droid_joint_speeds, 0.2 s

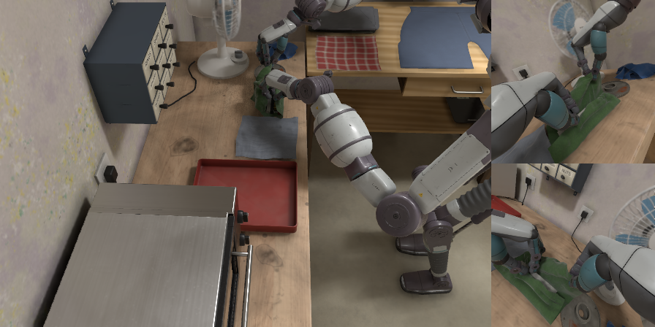R joints 74 66 -54 115 50 -48 40, 732 -270 920, 17 17 -97, 95 23 21, 0, tips 17 49 153, 26 61 154, 6 61 155. L joints 61 19 -50 109 21 -54 35, 709 -156 870, 23 -40 -89, -81 43 -40, 1, tips 22 -46 154, 30 -67 155, 6 -68 155. Torso joints 437. Base. Camera 677 1075 1855, 8 -67 -74, -100 -7 -4

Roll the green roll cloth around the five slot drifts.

[-0.10, 0.09, 0.03, 0.15, -0.14, 0.00, 0.19, 1.00, 0.000, 0.000, 0.000, 0.000, 0.000, 0.000, 0.000, 0.000, 0.000, -0.02, 0.01, 0.00, 0.03, -0.01, 0.00, 0.01, 1.00, 0.004, -0.018, 0.000, 0.000, 0.017, -0.004, 0.000, 0.021, 0.000, 0.000, 0.000, 0.000, 0.00]
